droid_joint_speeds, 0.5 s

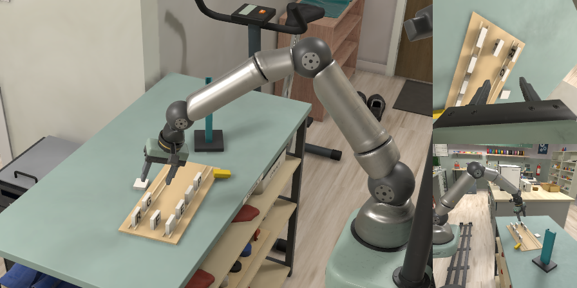R joints 5 34 26 93 -24 38 -96, 645 145 128, 32 8 -94, 74 60 30, 61. Torso joints 522. Base. Camera -132 1418 1192, 36 -76 -54, -90 -43 1

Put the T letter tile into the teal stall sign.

[-0.16, -0.19, -0.39, 0.33, 0.29, -0.37, 1.21, 0.45, 0.000, 0.000, 0.000, 0.000]
